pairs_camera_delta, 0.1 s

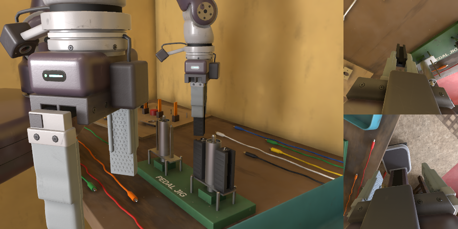R -67 66 282, 0 97 25, -29 24 -93, 94. L 65 -10 727, 2 97 26, -28 25 -93, 23. Base. Camera 304, -1 -97 -25

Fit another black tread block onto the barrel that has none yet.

R: position x=+0 y=+0 z=+0 rotation rx=+0.1 ry=+0.0 rz=-0.1 | L: position x=-16 y=-33 z=-39 rotation rx=-0.4 ry=+11.0 rz=+3.2 grip=-22 | base forward=+0 left=+0 turn_left=+0.0
